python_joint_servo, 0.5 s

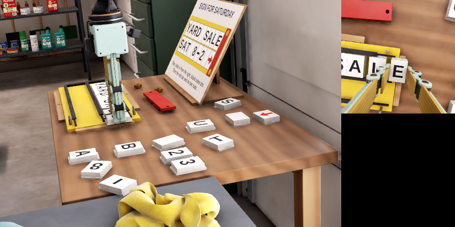R joints -2 44 111 -1 25 2, 751 20 42, 0 0 -100, 0 -100 1, 43. Torso joints 69. Camera 587 -1341 456, 21 93 -30, 96 -25 -9
arm.servo_j([-0.030, 0.760, 1.940, -0.012, 0.443, 0.042])
arm.gripper.move(0.043)
torso.move(0.069)

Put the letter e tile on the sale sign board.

arm.servo_j([-0.119, 0.767, 1.930, -0.012, 0.447, 0.129])
arm.gripper.move(0.034)
